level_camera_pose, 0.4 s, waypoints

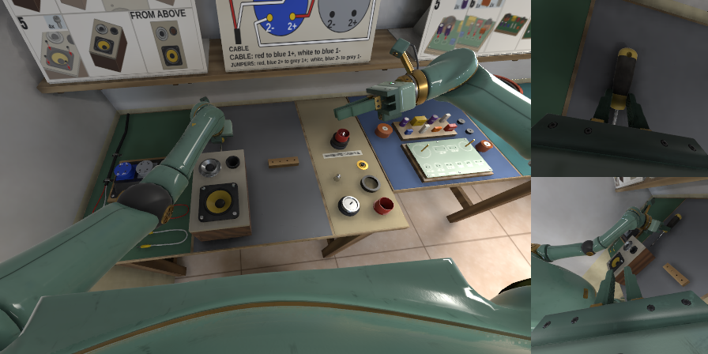R 168 304 345, -93 35 -11, 10 53 84, 18. L -174 573 520, -6 88 48, 99 1 12, 26. Base. Head -5 59. Camera 596, 0 86 51, 100 0 0
R542576336407535489510553584018 L456643380494588548599501512026 B500500500 E500500

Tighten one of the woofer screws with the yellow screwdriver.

R540574332407534489508548587050 L453641379494587548599500513000
